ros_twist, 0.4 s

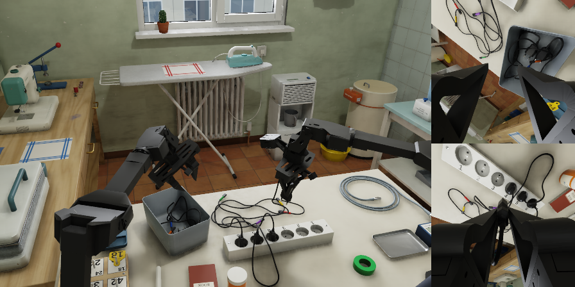R 390 -102 199, 12 11 -99, -53 85 3, 13. L 504 153 208, 20 -38 -90, -32 84 -43, 42. Camera -299 346 789, 83 -28 -48, -32 -95 1

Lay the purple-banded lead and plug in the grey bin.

right_twist: {linear: {x: 0.031, y: 0.085, z: 0.165}, angular: {x: 0.04, y: -0.77, z: 1.82}}
right_gripper: {position: 0.003}
left_twist: {linear: {x: -0.062, y: -0.046, z: 0.086}, angular: {x: -0.18, y: -0.84, z: -1.41}}
left_gripper: {position: 0.052}
